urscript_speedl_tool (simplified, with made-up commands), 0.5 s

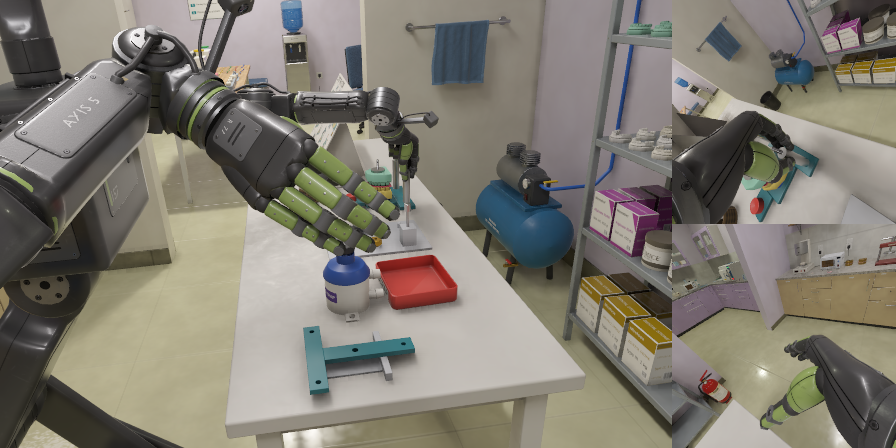R 8 169 444, 70 66 28, 36 0 -93, 96, tips 15 -12 123, 21 106 124, 4 106 125, -13 107 122, -28 104 102. L 151 404 1181, 1 100 6, -46 6 -88, 9, tips 15 -34 124, 24 -56 125, 6 -60 125, -10 -43 56, -22 -42 50. Base. Camera 497, -2 41 91, 100 6 0

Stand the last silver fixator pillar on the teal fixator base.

right: speedl(in_tool([0.000, -0.001, 0.000, 0.00, 0.00, 0.00]), a=5)
right: rq_move(0)
right: set_thumb([0.000, 0.000, 0.000])
right: set_index([0.000, 0.000, 0.000])
right: set_middle([0.000, 0.000, 0.000])
right: set_ring([0.000, 0.000, 0.000])
right: set_little([0.000, 0.000, 0.000])
left: speedl(in_tool([0.000, 0.000, 0.000, 0.00, 0.00, 0.00]), a=5)
left: rq_move(211)
left: set_thumb([0.009, 0.035, 0.010])
left: set_index([0.007, -0.027, 0.006])
left: set_middle([-0.011, -0.021, 0.007])
left: set_ring([0.000, 0.003, 0.007])
left: set_little([0.001, 0.003, 0.006])
set_base([0.000, 0.000, 0.000])
